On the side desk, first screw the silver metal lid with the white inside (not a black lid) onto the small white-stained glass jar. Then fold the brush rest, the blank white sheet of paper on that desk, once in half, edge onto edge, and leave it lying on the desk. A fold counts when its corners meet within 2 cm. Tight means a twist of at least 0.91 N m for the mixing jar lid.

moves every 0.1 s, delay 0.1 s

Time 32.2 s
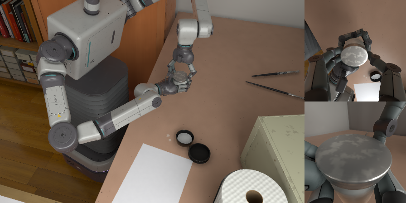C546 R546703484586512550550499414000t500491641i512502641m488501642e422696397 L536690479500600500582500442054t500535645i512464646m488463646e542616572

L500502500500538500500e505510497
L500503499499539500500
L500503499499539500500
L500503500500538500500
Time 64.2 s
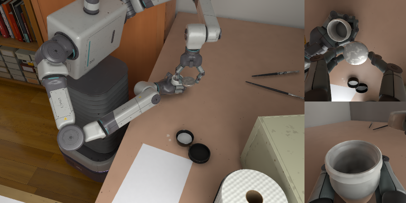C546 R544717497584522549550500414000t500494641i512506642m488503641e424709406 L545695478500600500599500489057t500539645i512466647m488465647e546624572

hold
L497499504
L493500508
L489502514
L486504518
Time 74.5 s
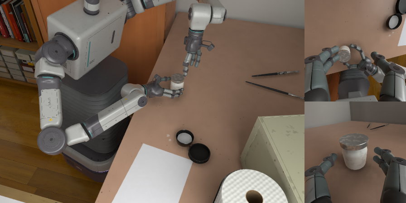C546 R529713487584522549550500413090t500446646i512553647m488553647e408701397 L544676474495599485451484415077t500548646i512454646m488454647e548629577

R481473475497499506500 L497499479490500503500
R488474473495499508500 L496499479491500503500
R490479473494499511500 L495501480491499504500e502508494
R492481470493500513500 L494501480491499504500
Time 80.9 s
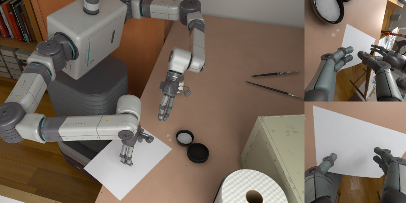C546 R485709391504600505459506409090t500446646i512553647m488553647e391660386 L513695422473573437471432433010t500514646i512488646m488487647e548650552

R457486477511507492500 L492517488
R456489477512507492500 L493516489
R457494478512507492500 L494514490
R461499480512507492500 L496512493
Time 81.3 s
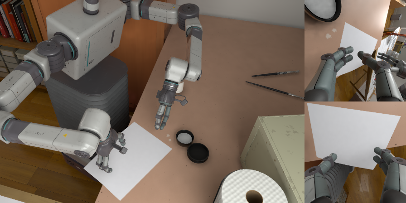C546 R468704381517597519453525415090t500446646i512553647m488553647e370659391 L510703417473573438471432433010t500514646i512488646m488487647e546654546

R465503481512506493500 L496509494
R474506487510505495500 L498505496
R484508493507504496500 L498503498
R493506498504502498500 L499501500
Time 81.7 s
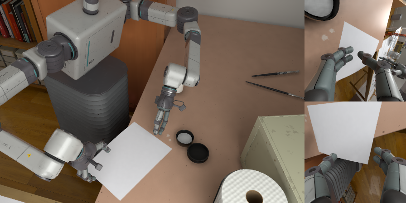C546 R455705374527591532449542425090t500446646i512553647m488553647e356656398 L509707414473573438471432433010t500514646i512488646m488487647e545656543

R498503500
R500500501500500500500
hold
hold
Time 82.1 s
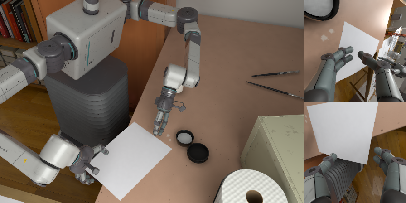C546 R455707374529590534449544426090t500446646i512553647m488553647e354656399 L509707414473573437471432433010t500514646i512488646m488487647e544656542

R499502502 L500502501
R500507502501500499500 L500507501
R500515502502500498500 L500514501
R500521501502501498500 L501518501
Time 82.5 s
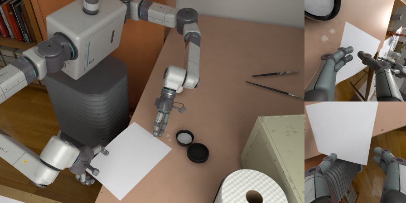C546 R455709374530589535449545427090t500446646i512553647m488553647e354656399 L509709413473573437471432433010t500514646i512488646m488487647e544657542

R499525502502501498500 L501518502
R500524502503501498500e503505497 L500514502
R500518502502501498500e503505497 L499508502
R500512502e503504497 L499507502
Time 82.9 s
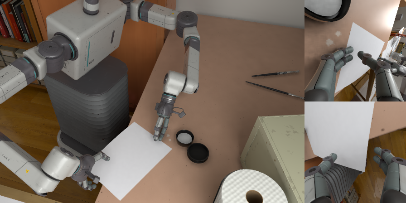C546 R455720374532587538449549429090t500446646i512553647m488553647e354657399 L510716413473573437471432433010t500514646i512488646m488487647e544661542

R499503502500500499500e502502497 L499503501
R499501501
Li500498501
L499502501i500497501m500497501
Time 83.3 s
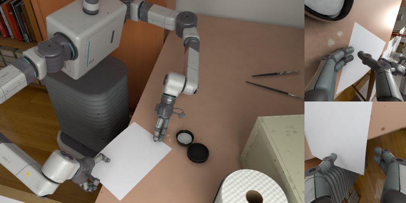C546 R455722375533586538450550430090t500446646i512553647m488553647e354658399 L510717414473573437471432433008t500514646i512489646m488489646e544662542

R500498501
Li500496501m500496501
R502498504
R505498507 Li500495501m500495501
R511497513
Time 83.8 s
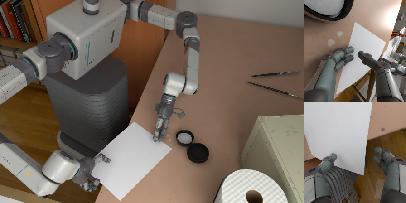C546 R455722375533586538450550430090t500446646i512553647m488553647e354658399 L510717414473573438471432432009t500514646i512489646m488489646e544662542

R516494520 Li500495501m500495501
R516488520 Li500495502
R509480512
R503474504 Li500494502m500494502
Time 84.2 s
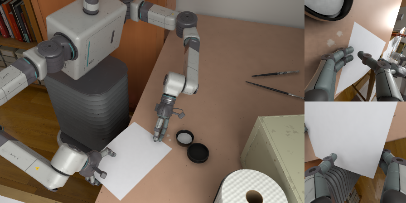C546 R460720381533586538450550430090t500446646i512553647m488553647e356658398 L509717414473573438471432433009t500514646i512488646m488488646e544662542

R501472502
R503475506499500501500
R508477510497500502500
R512479515496499503500
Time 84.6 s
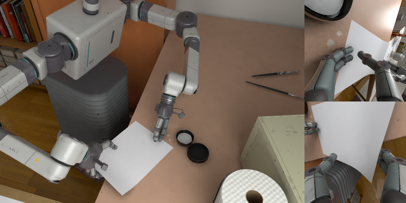C546 R462710383533587537449550429090t500446646i512553647m488553647e356657398 L509717413473573437471432433010t500514646i512487647m488488647e544662542

R514481519496498503500
R515484522496497502500
R516487524495495501500
R517488525496494499500
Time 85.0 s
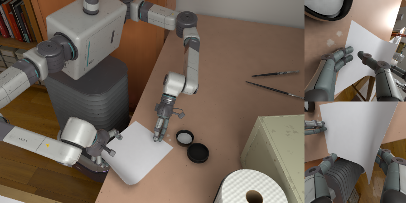C546 R467704389529590533450544426090t500446646i512553647m488553647e360658396 L509717413473573437471432433010t500514646i512488647m488488647e544662542

R517490526497493498500 Lm500494502
R517493526497493498500 Li500494502
R517495526497493498500
R518497527498492497500 Li500494501m500494501
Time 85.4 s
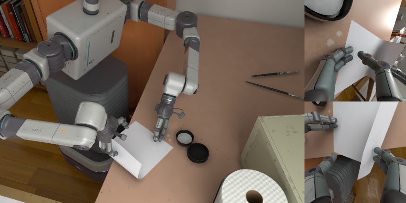C546 R474700399528591531457540419090t500446646i512553647m488553647e365658393 L509717413473573437471432433010t500514646i512487647m488487647e544662542

R518500526500492496500
R517503526501493495500
R516506524501495495500e514501495
R515508523501496495500 L500503502
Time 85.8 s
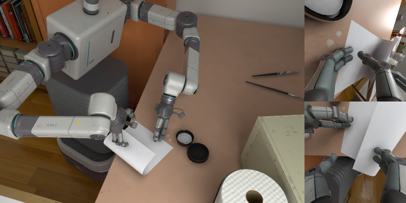C546 R482701411529590533469542414090t500446646i512553647m488553647e373660390 L509717413473573437471432433010t500514646i512487646m488487647e544662542

R516510521502497496500
R513510517503499497500
R510509513503500498500
R506505509502500498500
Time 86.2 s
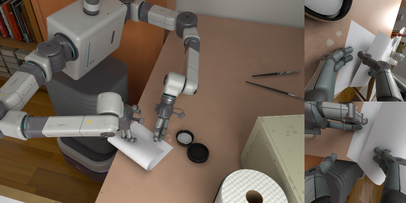C546 R488705418532587537474545415090t500446646i512553647m488553647e376661389 L509717413473573437471432433010t500514646i512487646m488487646e544662542

hold
hold
R500499501
hold
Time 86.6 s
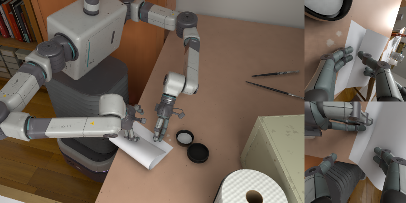C546 R490706420534586538475547415090t500446646i512553647m488553647e377661389 L509717413473573437471432433010t500514646i512487646m488487646e544662542

hold
Li500494502
R500499500
Lm500495502
Li500495502
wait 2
R503499506
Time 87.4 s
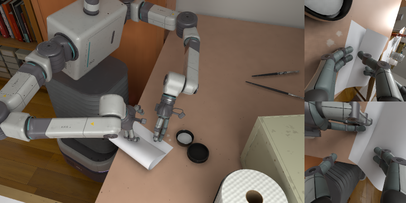C546 R490707420534586538475547415090t500446646i512553647m488553647e377661389 L509717413473573437471432433011t500514646i512487647m488487647e544662542

R506499510499499500500 Li500495501
R508499512 L500502502
R508498511500499500500 L500500502
R507499511 L501494503m500495501
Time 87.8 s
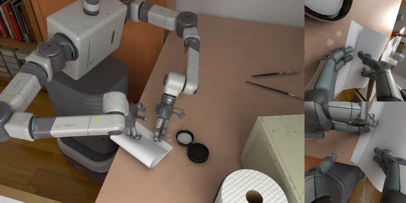C546 R492707423533586538476547415090t500446646i512553647m488553647e380662388 L509717413473573437471432433011t500514646i512487647m488487647e544662542

R507500511 L502489505e501495503
R508500512 L507486510i500498500m500498500e503494509
R509501513 L511487515i500503499m500503499e506497513
R508505511 L512492517i500504499m500504499e507502515
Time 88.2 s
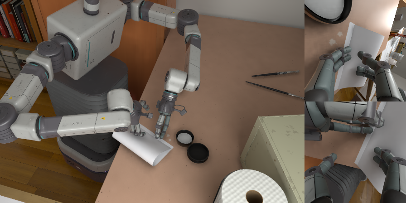C546 R496707427533586539477547415090t500446646i512553647m488553647e384662387 L512713416473573437471432433015t500514646i512483648m488483648e545659544

R506509508 L510496514e505503512
R503509504 L503496505
R500508503 L494498498
R499505502 L487502492
